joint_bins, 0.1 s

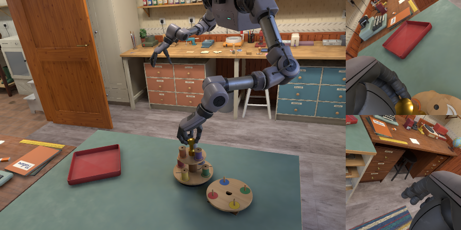R joints -33 53 138 18 -62 43, 350 -360 276, 0 0 -100, 100 0 0, 96, tips 15 -12 123, 26 105 124, 5 106 125, -16 106 122, -40 102 103. L joints -4 43 98 56 -58 -21, 456 454 181, -2 0 -100, -92 40 2, 24, tips 15 -27 124, 22 -67 125, 5 -66 125, -11 -40 61, -27 -38 55. Torso joints 631. Base. Camera 747 1323 763, -22 -86 -45, -95 29 -9

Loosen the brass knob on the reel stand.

128 128 128 128 128 128 255 128 128 128 128 128 128 128 128 128 128 128 128 128 128 128 126 115 133 86 122 177 26 128 128 128 128 128 128 128 128 128 128 128 128 128 128 128 128 128 128 128
